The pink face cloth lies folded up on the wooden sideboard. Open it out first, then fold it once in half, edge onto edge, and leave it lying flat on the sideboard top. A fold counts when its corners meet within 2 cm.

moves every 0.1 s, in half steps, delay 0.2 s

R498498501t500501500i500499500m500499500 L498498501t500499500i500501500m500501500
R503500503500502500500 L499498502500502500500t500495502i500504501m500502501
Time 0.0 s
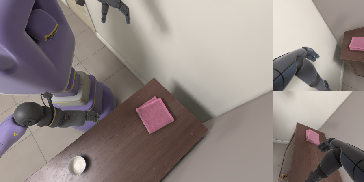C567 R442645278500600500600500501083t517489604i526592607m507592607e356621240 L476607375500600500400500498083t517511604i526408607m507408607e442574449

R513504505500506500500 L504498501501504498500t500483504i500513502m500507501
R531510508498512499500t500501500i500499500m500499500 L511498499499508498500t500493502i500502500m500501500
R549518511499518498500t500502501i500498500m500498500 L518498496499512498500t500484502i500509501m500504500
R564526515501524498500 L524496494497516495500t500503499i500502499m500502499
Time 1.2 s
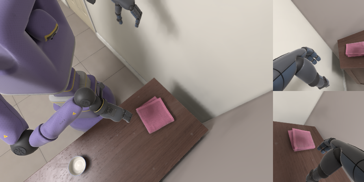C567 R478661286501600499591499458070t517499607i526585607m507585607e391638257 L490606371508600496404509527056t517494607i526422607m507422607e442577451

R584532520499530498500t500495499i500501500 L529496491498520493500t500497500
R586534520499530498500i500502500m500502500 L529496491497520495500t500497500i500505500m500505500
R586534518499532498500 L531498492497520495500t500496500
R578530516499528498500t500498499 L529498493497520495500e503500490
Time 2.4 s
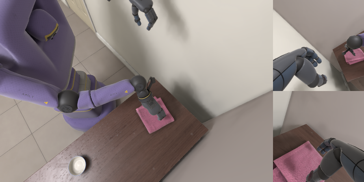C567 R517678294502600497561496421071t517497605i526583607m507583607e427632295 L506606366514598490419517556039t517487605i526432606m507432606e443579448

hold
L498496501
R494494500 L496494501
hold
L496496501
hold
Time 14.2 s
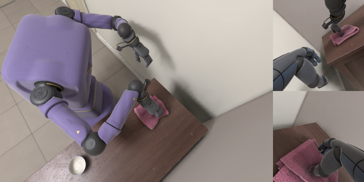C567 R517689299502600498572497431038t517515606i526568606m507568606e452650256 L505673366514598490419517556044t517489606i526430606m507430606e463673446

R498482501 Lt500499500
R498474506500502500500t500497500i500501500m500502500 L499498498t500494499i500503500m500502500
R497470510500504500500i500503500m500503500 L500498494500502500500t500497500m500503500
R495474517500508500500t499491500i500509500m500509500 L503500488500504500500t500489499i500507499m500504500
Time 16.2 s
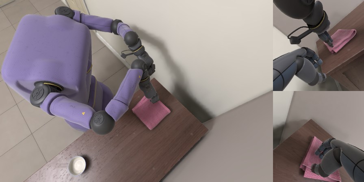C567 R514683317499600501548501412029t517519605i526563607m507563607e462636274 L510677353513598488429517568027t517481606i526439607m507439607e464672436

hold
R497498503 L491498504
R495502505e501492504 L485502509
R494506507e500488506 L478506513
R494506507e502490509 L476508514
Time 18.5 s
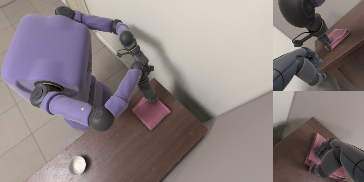C567 R513689319500600501548501412031t517517605i526564607m507564607e462632276 L504679356513598488429517568027t517481606i526439607m507439607e462675441

Rm500500499
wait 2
R499498498
R501498496t500505499i500497500m500499500
R501498496t500510499i500494499m500497500
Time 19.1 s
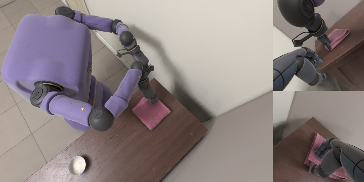C567 R513688319499600501548501413032t517517605i526564606m507564606e462632276 L504679356513598488429517568027t517481606i526439607m507439607e462675441

R501498496t501513498i500492499m500496500
R501498496t501511498m500497500
R499496496t501508498i500493498m500497499
R499496496t500506499i500493499m500497500
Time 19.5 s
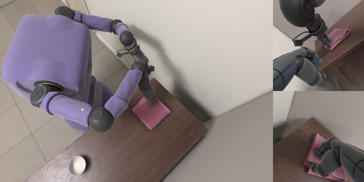C567 R514689318499600501548501413020t517524605i526560606m507560606e461632276 L504679356513598488429517568027t517481606i526439607m507439607e462675441

R501496496i500494499
R501498496t500503499i500495499m500498500
R501498496t500504499i500494499m500498500
hold
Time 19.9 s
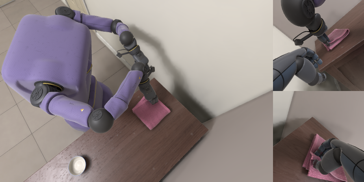C567 R514688317499600501549501413007t518532603i526555605m507555605e461632275 L504679356513598488429517568027t517481606i526439607m507439607e462675441

R501498496
Rt500504499i500495499m500499500
Rm500499500
Rt500505499m500499500
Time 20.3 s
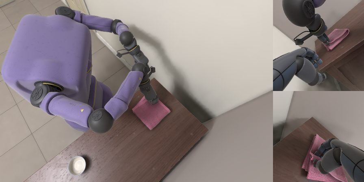C567 R515688316499600501548501413004t518533603i526552605m507552605e461632274 L504679356513598488429517568027t517481606i526439607m507439607e462675441

Ri500495499m500499500
Rt500506499
Ri500494498m500498500
R498496501500498500500t500506498
R499488498501496498500t500507498i500494498m500497500
R500480494499492498500i500494498
R501470490497484497500 L498498499
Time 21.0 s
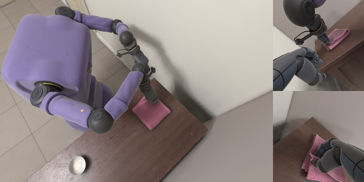C567 R515689316499600501549501413002t518534604i526551605m507551605e461632274 L504679356513598488429517568027t517481606i526439607m507439607e462675441

R502464486495478495500i500493497m500497499 L497498495
R503460482494474492500t500508497 L497498489500502500500
R501462480494468492500 L498498485500504500500
R501470480494466490500 L499498481500506500500
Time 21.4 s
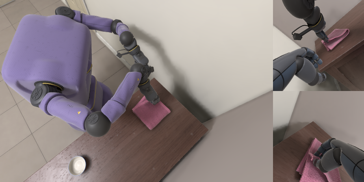C567 R516683313502600499558498418001t518534604i526551606m507551606e458630271 L504680356513598488429517568027t517481606i526439607m507439607e462675440

R499476481495466488500e471490461 L498498475500506500500
R496482482495464488500 L497498472500506500500
R496482482495464488500 L498498475500506500500
R498482483495464488500 L499496473500508500500
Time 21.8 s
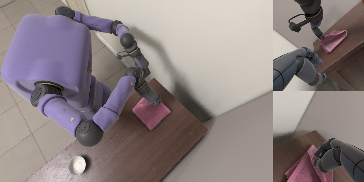C567 R517677309510599496575489435001t518534604i526551606m507551606e453627262 L504680351512599488431517571027t517481606i526439607m507439607e463675437

R498482483495464488500 L499498473500508500500
R496482482495466488500 L497500472500506500500
R496480482495466488500 L496500474500506500500
R498480483495464488500 L496498474500506500500
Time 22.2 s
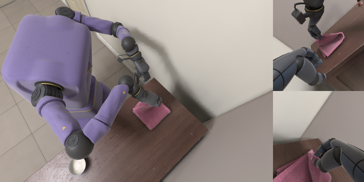C567 R517674305520598496589480458001t518534604i526551606m507551606e445628253 L504680345511599487435517574027t517481606i526439607m507439607e464674432

R498482483495464486500e458510464 L498498475500506500500
R498482485495466486500e461510469 L499500473502506501500e503478482
R498482485495468488500 L499500471500506500500e506468485
R499486487496474493500 L501502465500506500500e505468481
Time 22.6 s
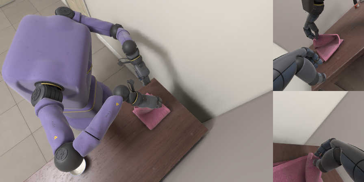C567 R517670301531595498594470483001t519534604i526551606m507551606e435631244 L504680339510599487439516577027t517481606i526439607m507439607e464673427

R499488489498480493500 L502504461e505470474
R497492495499488496500 L504506460e504470470
L506506462e500472469
R498496501 L503504472e498478475
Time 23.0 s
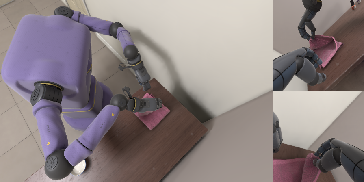C567 R517667298537593502593463503001t519534604i526551606m507551606e428634239 L505681331509599488442515580027t517481606i526439607m507439607e465666423

R498496501500500500500 L501502482e498484483
hold
hold
hold
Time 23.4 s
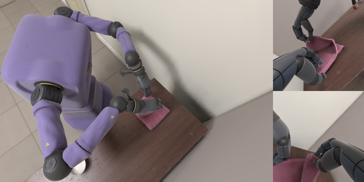C567 R517667297538593503592462505001t519534604i526551606m507551606e428634238 L506683325509599488441515580027t517481606i526439607m507439607e465660418

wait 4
L499496502
hold
hold
hold
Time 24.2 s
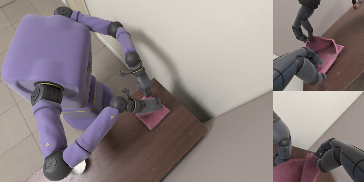C567 R517667297538593503592462505001t519534604i526551606m507551606e428634238 L506683324509599488441515580027t517481606i526439607m507439607e465660418

L498504501497502497500
L498512499493502494500e501508511
L498518499491500494500e502506515
L498514499493500496500e501506513
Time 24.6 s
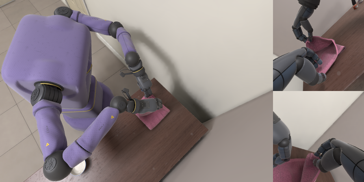C567 R517667297538593503592462505001t519534604i526551606m507551606e428634238 L506684324510598486442517580027t517481606i526439607m507439607e465661418

L498508501495500497500e500506506
L498502501
L498498501500500500500
R498498501
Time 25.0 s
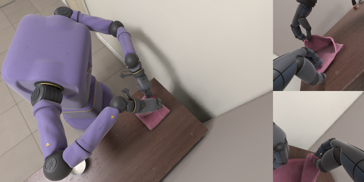C567 R517667297538593503592462505001t519534604i526551606m507551606e428634238 L506687324514597481443523579027t517481606i526439607m507439607e465662421

hold
hold
L500500500
L502504499e501492496
L502506499e501488498
